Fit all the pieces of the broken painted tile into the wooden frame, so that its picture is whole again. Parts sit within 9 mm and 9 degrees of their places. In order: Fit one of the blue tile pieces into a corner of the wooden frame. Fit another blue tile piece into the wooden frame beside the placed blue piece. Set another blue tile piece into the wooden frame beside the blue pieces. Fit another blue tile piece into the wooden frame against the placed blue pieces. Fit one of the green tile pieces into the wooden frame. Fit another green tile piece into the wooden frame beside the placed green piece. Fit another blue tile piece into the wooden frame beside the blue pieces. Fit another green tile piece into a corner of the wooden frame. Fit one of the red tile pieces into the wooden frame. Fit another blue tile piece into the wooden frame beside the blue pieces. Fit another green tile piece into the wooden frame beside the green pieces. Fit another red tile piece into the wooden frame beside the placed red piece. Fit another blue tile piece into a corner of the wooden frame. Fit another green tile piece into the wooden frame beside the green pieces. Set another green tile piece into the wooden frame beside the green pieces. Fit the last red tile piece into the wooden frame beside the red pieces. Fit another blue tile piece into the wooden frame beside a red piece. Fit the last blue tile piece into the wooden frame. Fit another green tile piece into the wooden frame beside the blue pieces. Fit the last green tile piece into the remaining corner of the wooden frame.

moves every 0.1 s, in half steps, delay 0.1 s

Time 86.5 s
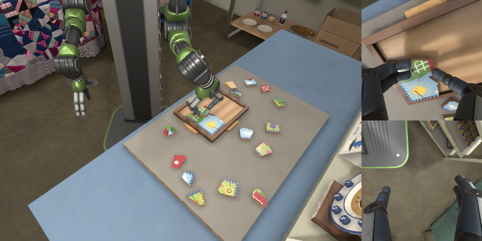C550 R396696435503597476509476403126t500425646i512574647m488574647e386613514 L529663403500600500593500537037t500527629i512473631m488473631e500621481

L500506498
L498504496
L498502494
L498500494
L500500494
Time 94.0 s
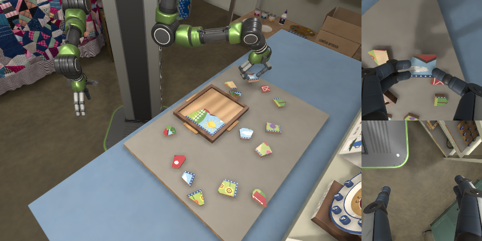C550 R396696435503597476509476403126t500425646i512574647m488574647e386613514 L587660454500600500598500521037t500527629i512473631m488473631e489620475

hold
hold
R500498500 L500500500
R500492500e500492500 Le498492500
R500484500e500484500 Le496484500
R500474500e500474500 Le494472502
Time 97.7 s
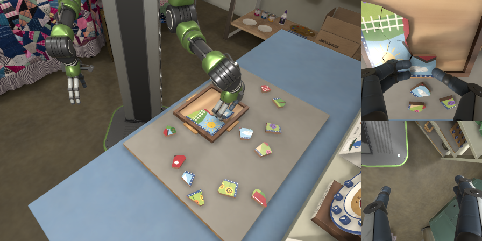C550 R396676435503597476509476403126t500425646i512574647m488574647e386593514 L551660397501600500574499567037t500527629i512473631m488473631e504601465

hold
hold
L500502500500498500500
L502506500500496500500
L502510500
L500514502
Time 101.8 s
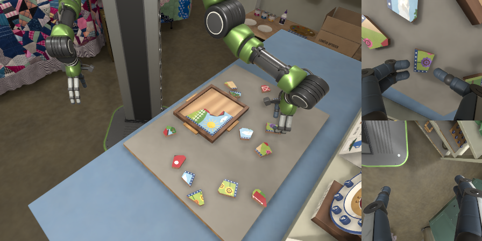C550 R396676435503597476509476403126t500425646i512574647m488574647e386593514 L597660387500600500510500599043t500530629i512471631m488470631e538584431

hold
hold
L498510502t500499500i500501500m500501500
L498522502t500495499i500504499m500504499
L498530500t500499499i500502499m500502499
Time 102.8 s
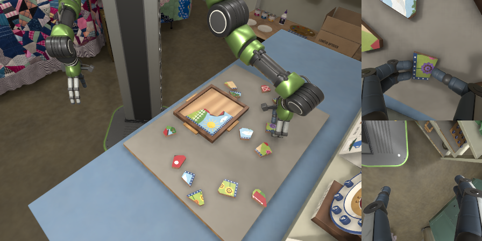C550 R396676435503597476509476403126t500425646i512574647m488574647e386593514 L597668387500600500511500599036t500527629i512474630m488474630e540582429

hold
L498498502
hold
Li500504500m500504500
Li500505500m500505500
L498496502i500505500m500505500
Li500505500m500505500
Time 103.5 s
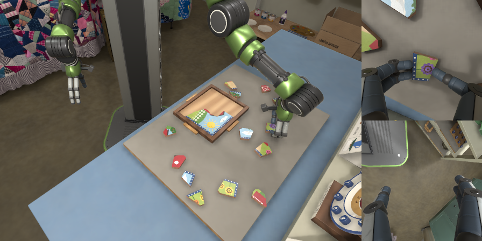C550 R396676435503597476509476403126t500425646i512574647m488574647e386593514 L597668387500600500511500599033t500527629i512477631m488477631e540582429

Lt500496499i500502499m500502499
Lt500494498i500502499m500502499
Lt500494498i500502499m500502499
Lt500494498i500504498m500503498
Lm500504498
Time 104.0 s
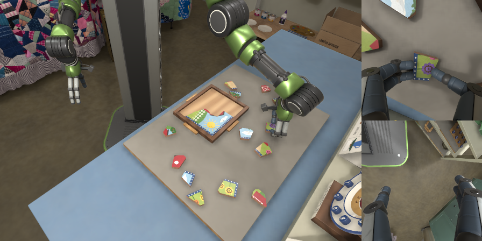C550 R396676435503597476509476403126t500425646i512574647m488574647e386593514 L597668387500600500511500599030t500526629i512479631m488479631e540582429

L498496502t500494498i500505498
L498494502t500493497m500505498
L498488502
L498482502t500492497i500506498m500506498
L496470502
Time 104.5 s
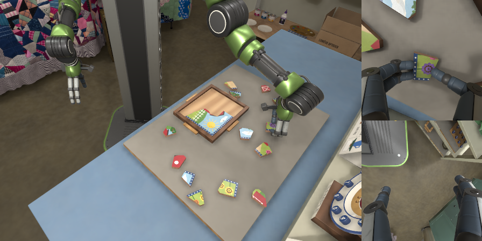C550 R396676435503597476509476403126t500425646i512574647m488574647e386593514 L597667387500600500511500599030t500525629i512479631m488479630e540582429

L492462504500504500500t500490496i500507497m500507497
L474458508500516500500
L452462511500530500500t500489495i500508496m500508496
L416474519500554500500
L386486525500574500500
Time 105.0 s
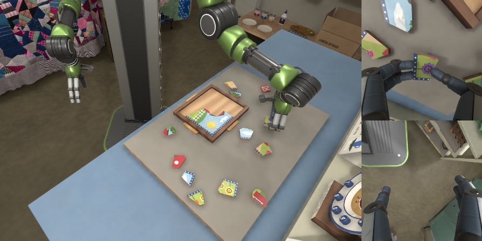C550 R396676435503597476509476403126t500425646i512574647m488574647e386593514 L589658388500600500528500596030t500525629i512479631m488479631e529590437

L360494532500594500500
L348498534500606500500
L342500536500614500500
L342500536500618500500
L344500536500620500500
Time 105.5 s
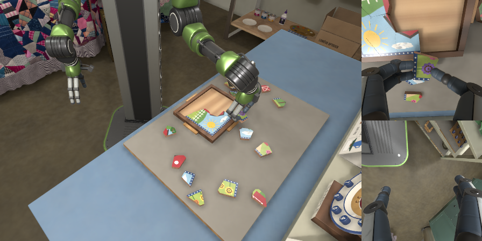C550 R396676435503597476509476403126t500425646i512574647m488574647e386593514 L559658395501600500584499554030t500525629i512479631m488479631e508600459

L346500536500622502500
L352504534500622502500
L360506530500618502500
L378510527500606502500
L398512521498590502500
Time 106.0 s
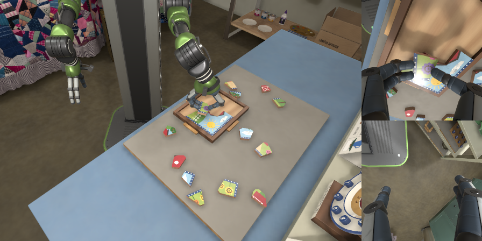C550 R396676435503597476509476403126t500425646i512574647m488574647e386593514 L523659403502600501590499456030t500525629i512479631m488479631e499598496

L432512513498562504500
L462510508498536504500
L484506502
L494502500500504502500
L498500500
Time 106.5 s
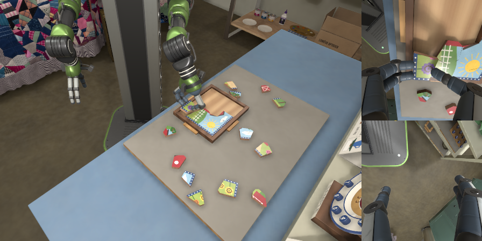C550 R396676435503597476509476403126t500425646i512574647m488574647e386593514 L514660405500600500573500432030t500525629i512479631m488479631e501596503

hold
hold
L498504502500502500500
L496508502
L496512502
L498514502
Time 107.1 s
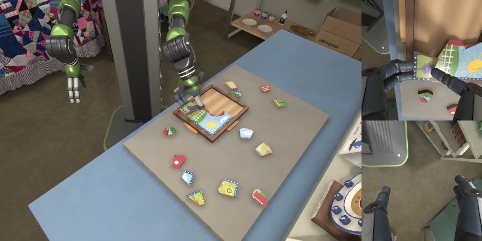C550 R396676435503597476509476403126t500425646i512574647m488574647e386593514 L513661405500600500572500431030t500525629i512479631m488479631e502596503

L500514502
L500512500
L498510498
L498508496
L496506496
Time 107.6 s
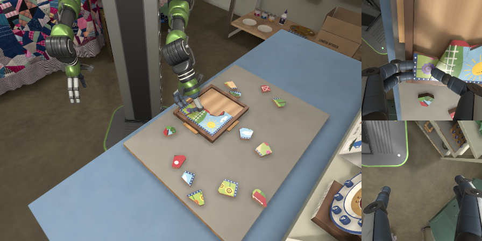C550 R396676435503597476509476403126t500425646i512574647m488574647e386593514 L513664405500600500572500431030t500525629i512479631m488479631e502596502

hold
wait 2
Lt500492496i500507497m500506497
Lt500497499i500502499m500502499
Lt500501500i500499500m500499500
Lt500502500i500498500m500498500
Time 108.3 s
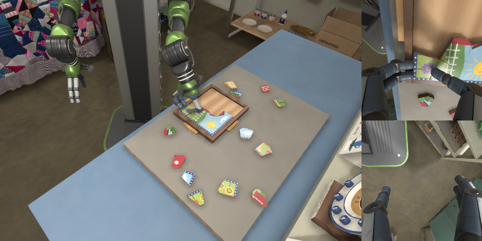C550 R396676435503597476509476403126t500425646i512574647m488574647e386593514 L513665404500600500572500431030t500525629i512479631m488479631e502596502

Lt500503500i500497500m500497500
L500500500
hold
Lt500502500
hold
L500494500
L500488500
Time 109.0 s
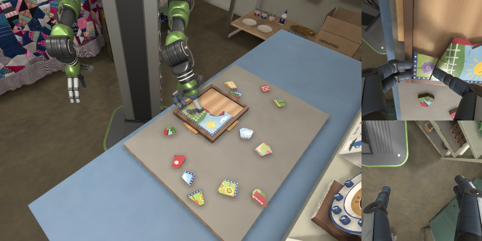C550 R396676435503597476509476403126t500425646i512574647m488574647e386593514 L513665404500600500572500431036t500529629i512476631m488476631e502596502

L500478496500494500500t500499501i500498500m500498500
L498472490500482500500t500498501
L496470476500460500500
L496474464498438500500
L495482452494416500500
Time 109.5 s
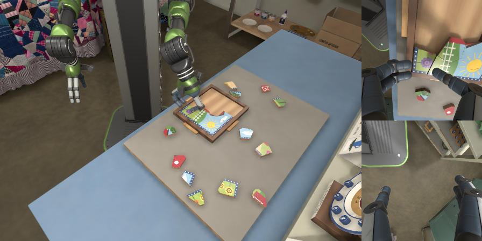C550 R396676435503597476509476403126t500425646i512574647m488574647e386593514 L512660403500600500579500439036t500528630i512474631m488474631e503597499

L493488444488402502500
L491492440480394506500
L491492440472390508500
L493490440464388514500
L495490442460388518500
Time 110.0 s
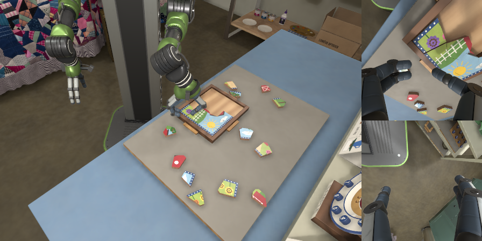C550 R396676435503597476509476403126t500425646i512574647m488574647e386593514 L511657390500599488600501510036t500527630i512474631m488474631e502601481

L495490442462390526500
L495492442466392532500
L493492438472394538500
L493494438480394542500
L493496438485396546500
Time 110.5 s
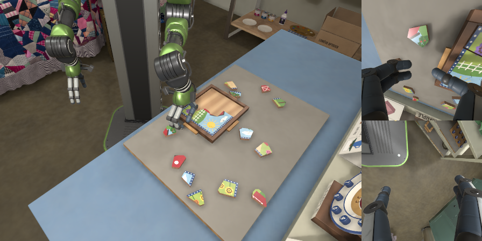C550 R396676435503597476509476403126t500425646i512574647m488574647e386593514 L509655376503592462555530578036t500527630i512474631m488474631e501601469

L495498438489396548500
L495500438497396550500
L495500438507396548500
L495506440524398542500
L495512442538402536500
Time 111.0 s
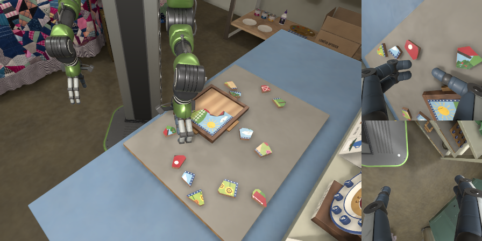C550 R396676435503597476509476403126t500425646i512574647m488574647e386593514 L507655359503592461461537584036t500527630i512474631m488474631e504599450

L495518446548412527500
L494520456552426519500
L496516472542450510500
L498510486528472506500
hold
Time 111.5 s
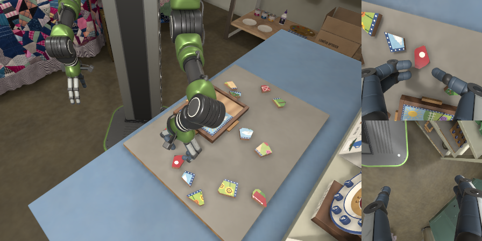C550 R396676435503597476509476403126t500425646i512574647m488574647e386593514 L506660350501600494417504555036t500527630i512474631m488474631e508591428

L500500502504496500500
hold
hold
hold
L500512502500502500500t500499500i500501500m500501500
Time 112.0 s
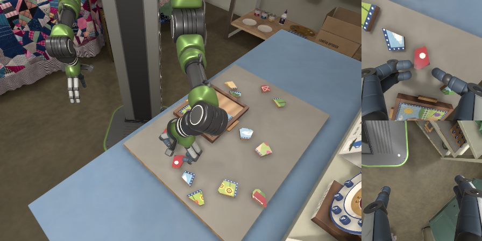C550 R396676435503597476509476403126t500425646i512574647m488574647e386593514 L506660350500600500414500550036t500527630i512474631m488474631e508589425

L502522504
L504530506500502500500
L504530504
L502526504
L500518502
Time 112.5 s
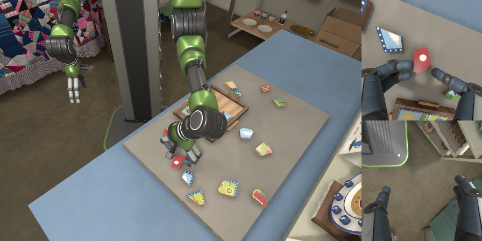C550 R396676435503597476509476403126t500425646i512574647m488574647e386593514 L507666350500600500414500551035t500526630i512475631m488475631e509588423

L500510502
hold
hold
hold
Li500505500m500505500
L498498502
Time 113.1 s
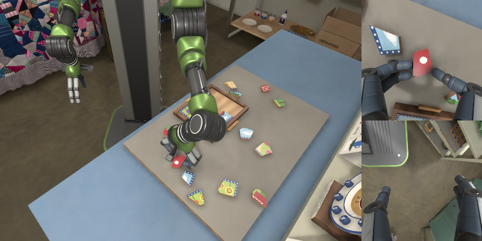C550 R396676435503597476509476403126t500425646i512574647m488574647e386593514 L507668350500600500414500551035t500526630i512475631m488475631e509587423

Li500505500m500505500
Lt500499500i500500499m500500499
Lt500496498i500502499m500502499
hold
Lt500495498i500503499m500503499
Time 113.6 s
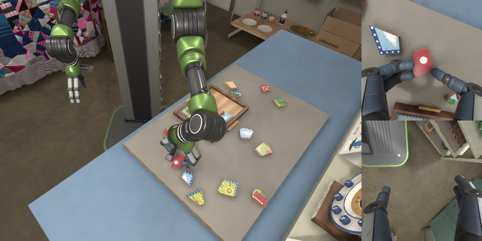C550 R396676435503597476509476403126t500425646i512574647m488574647e386593514 L507668350500600500414500551030t500525629i512479630m488479630e509588423

Lt500496499i500503499m500503499
Li500504499m500504499
Lt500495498
Lt500494498i500505498m500505498
hold
L500498502
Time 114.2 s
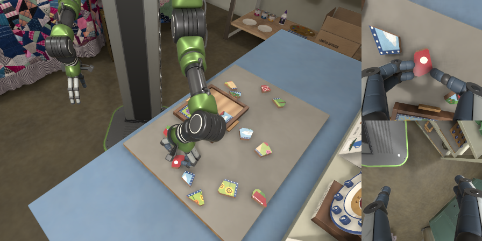C550 R396676435503597476509476403126t500425646i512574647m488574647e386593514 L507668350500600500414500551027t500524628i512479631m488479631e509588423

Lt500492497i500506497m500506497
L500492502
L500484502t500491496i500507497m500507497
L502472504
L502460506500498500500t500490495i500508497m500508497
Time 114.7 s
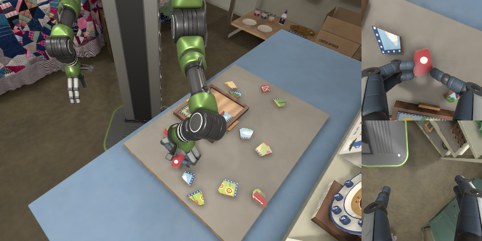C550 R396676435503597476509476403126t500425646i512574647m488574647e386593514 L507665350500600500414500551027t500524629i512479630m488479630e509588424

L512456518500488500500
L528460538500472500500
L547474569500450500500
L567486595500428500500
L581494613500410500500
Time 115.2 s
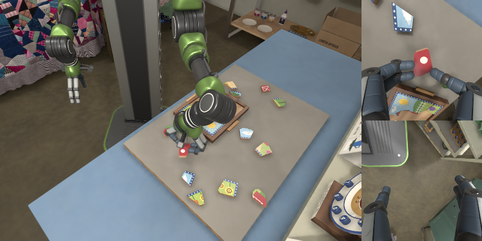C550 R396676435503597476509476403126t500425646i512574647m488574647e386593514 L513658358500600500405500532027t500524629i512479631m488479631e509593433

L589498623500400500500
L591498625500394500500
L591500627500392500500
L591500625500388498500
L591500625500384498500
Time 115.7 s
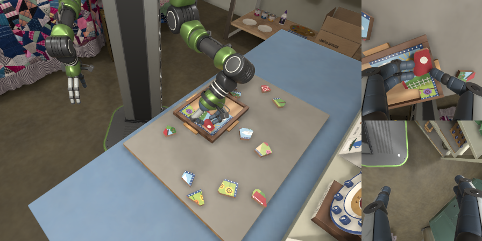C550 R396676435503597476509476403126t500425646i512574647m488574647e386593514 L533658385499600500411499454027t500524629i512479631m488479631e505601464

L591498625500380498500
L591500627502378498500
L593502625502376498500
L593504625502374498500
L585508615502382498500
